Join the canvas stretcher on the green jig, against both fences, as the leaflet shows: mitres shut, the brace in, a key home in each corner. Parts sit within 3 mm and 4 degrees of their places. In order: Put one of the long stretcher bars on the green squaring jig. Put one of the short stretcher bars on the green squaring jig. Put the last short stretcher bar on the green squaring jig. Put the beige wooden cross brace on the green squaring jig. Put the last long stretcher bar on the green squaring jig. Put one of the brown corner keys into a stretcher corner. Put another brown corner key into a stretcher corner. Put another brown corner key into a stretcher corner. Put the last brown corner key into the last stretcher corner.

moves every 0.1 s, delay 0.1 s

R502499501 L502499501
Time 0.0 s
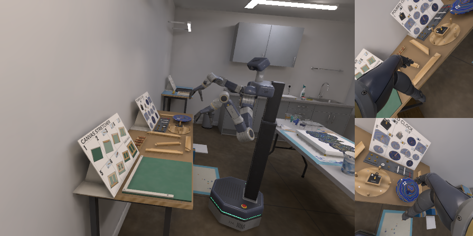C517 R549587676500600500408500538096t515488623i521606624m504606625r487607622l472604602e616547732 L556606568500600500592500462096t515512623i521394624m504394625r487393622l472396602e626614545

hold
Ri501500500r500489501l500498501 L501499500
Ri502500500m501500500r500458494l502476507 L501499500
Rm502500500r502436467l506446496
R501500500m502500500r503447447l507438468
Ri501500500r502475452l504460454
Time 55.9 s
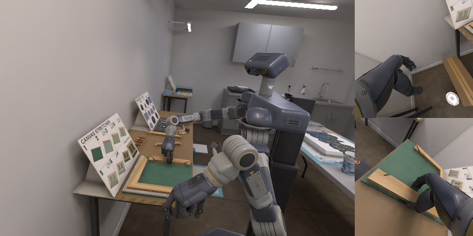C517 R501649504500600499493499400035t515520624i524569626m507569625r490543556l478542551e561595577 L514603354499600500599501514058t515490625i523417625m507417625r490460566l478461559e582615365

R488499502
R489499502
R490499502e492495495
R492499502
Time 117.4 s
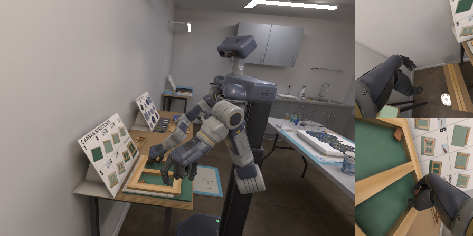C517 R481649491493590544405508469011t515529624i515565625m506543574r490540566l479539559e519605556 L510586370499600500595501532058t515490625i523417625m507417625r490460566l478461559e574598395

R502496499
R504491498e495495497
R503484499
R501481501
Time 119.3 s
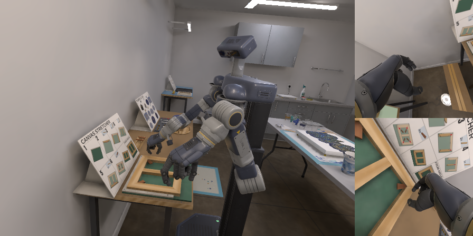C517 R476638503505595532400506497013t515527624i515567625m506544574r490540566l479539559e519605562 L510586370499600500595501532058t515490625i523417625m507417625r490460566l478461559e574598395

R485499548488530504500e519511519
R486499548488530505500e519511516
R487499547489530507500e519510514
R487500548490530509500e518510511
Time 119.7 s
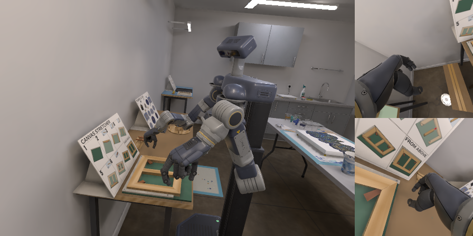C517 R469637523510599509408505540014t515527624i515567625m506544574r490540566l479539559e527610572 L510586370499600500595501532058t515490625i523417625m507417625r490460566l478461559e574598395

R487499547491530510500e517508509
R488500547492530510500e515507506
R488500547494530511500e513505504
R488500546495530512500e510504503
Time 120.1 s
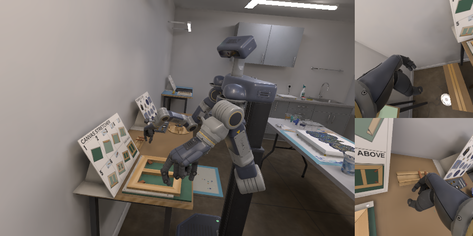C517 R461637542496600492435504576014t515527624i515567625m506544574r490540566l479539559e534614576 L510586370499600500595501532058t515490625i523417625m507417625r490460566l478461559e574598395

R488500545496530513500e507503502
R489500545497530513500e504502501
R489501544499529513500e500500501
R488503542500528513500
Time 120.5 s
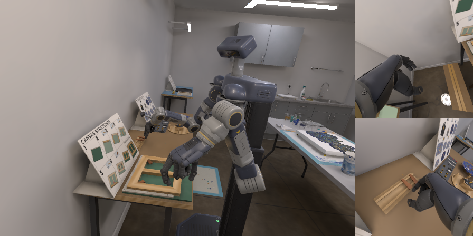C517 R454638562474596491475502597014t515527624i515567625m506544574r490540566l479539559e538616577 L510586370499600500595501532058t515490625i523417625m507417625r490460566l478461559e574598395

R489506538501526512500
R491510533502523510500
R494513523502515507500
R497513512501508504500
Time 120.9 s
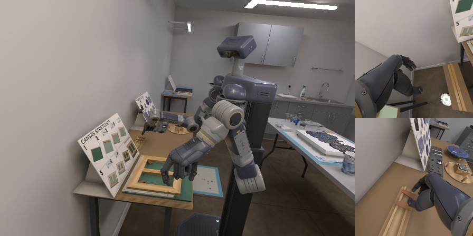C517 R448640579457590505513500599014t515527624i515567625m506544574r490540566l479539559e536615577 L510586370499600500595501532058t515490625i523417625m507417625r490460566l478461559e574598395

R500509505
hold
hold
R501500501500500500500
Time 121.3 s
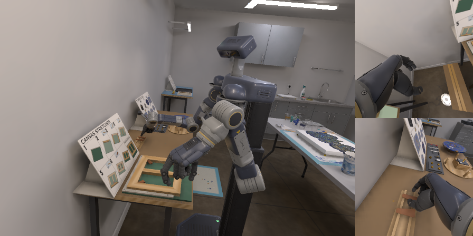C517 R446644582454589509521500598014t515527624i515567625m506544574r490540566l479539559e536615576 L510586370499600500595501532058t515490625i523417625m507417625r490460566l478461559e574598395

hold
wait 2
R501508500
R501515499
R501516500501500501500
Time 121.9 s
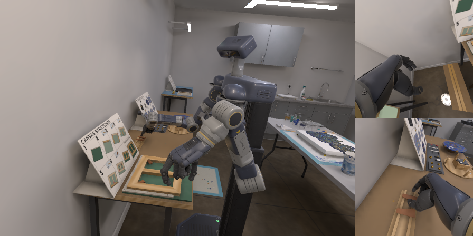C517 R446646582455589509521500598014t515527624i515567625m506544574r490540566l479539559e536615576 L510586370499600500595501532058t515490625i523417625m507417625r490460566l478461559e574598395

R501511501
R502506501500500500500
hold
hold
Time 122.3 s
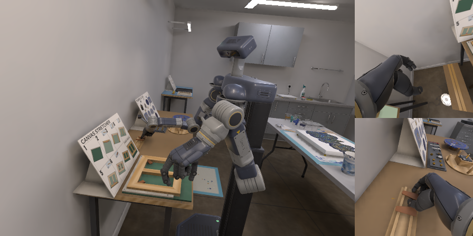C517 R446651582454588510521499598013t515527624i516566625m506544574r490540566l479539559e537616575 L510586370499600500595501532058t515490625i523417625m507417625r490460566l478461559e574598395

R500501501i499501500
R499501501
hold
hold
hold
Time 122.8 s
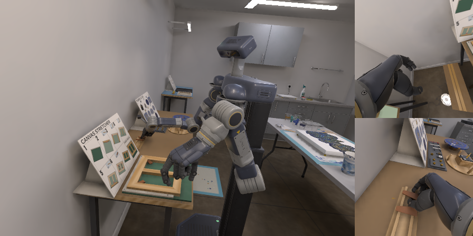C517 R446651582454588510521500598014t515527624i515567625m506544574r490540566l479539559e537616575 L510586370499600500595501532058t515490625i523417625m507417625r490460566l478461559e574598395

Rt500505500i500496500
hold
Rt500505500i500496500
Rt500504500i500495500
Rt500504500
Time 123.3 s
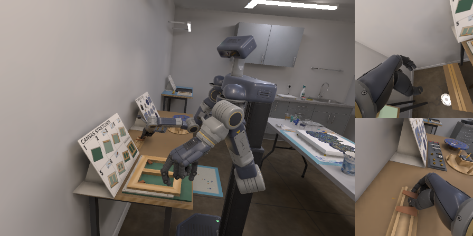C517 R446651582454588510521500598007t515531624i515563625m506543574r490540566l479539559e537616575 L510586370499600500595501532058t515490625i523417625m507417625r490460566l478461559e574598395

Rt500502500i500499500
Rt500504499i500496499m500500499r500500499
Rt500506498i501494498m500500497r500500497l500500498
hold
Rt500507498i501492498m500500497r500500497l501500497
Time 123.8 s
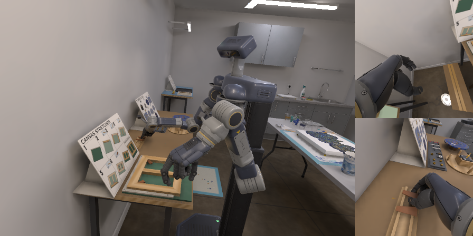C517 R446651582454588510521500598005t515533624i515562626m506544573r490540565l479539559e537616575 L510586370499600500595501532058t515490625i523417625m507417625r490460566l478461559e574598395

Rt501507498m500500497r500500497
Rm500500497r500500497l501501498
Rm500500497r500500497l500500498
R501493501500498500500
